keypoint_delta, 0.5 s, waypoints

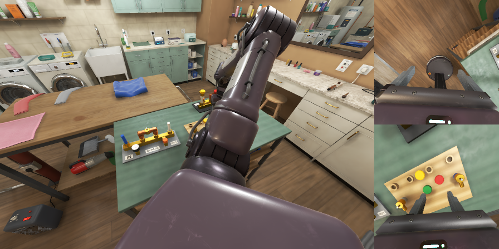R 198 492 624, 0 100 0, 100 0 8, 54. L -427 281 -40, 0 100 0, 34 0 94, 110. Base. Head -70 44. Camera 615, 0 69 72, 100 0 0

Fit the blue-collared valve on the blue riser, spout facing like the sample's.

R579532528508500474495500525 L500500500 B500500500
